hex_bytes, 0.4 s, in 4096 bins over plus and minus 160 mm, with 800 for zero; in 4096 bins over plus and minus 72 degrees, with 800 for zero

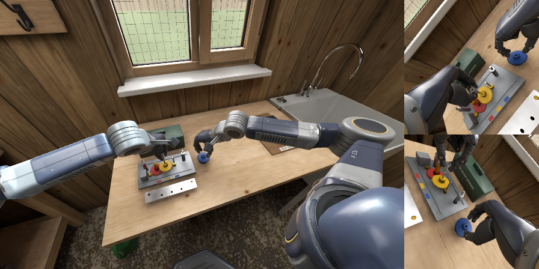R 7 486 396, 0 100 0, -77 0 64, 30, tips 15 25 125, 23 69 125, 7 69 126, -10 40 66, -21 39 59. L -158 444 346, 0 100 -1, -3 0 -100, 4, tips 15 -37 124, 24 -57 126, 6 -56 125, -10 -42 56, -22 -42 51. Base. Head -18 43. Camera 544, 0 69 72, 100 0 0

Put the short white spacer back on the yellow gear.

800800800800800800B0D800800800800800800800800800800800800800800800802810822830806800FFF800800800800800800800800800800800800800800800800800800800800
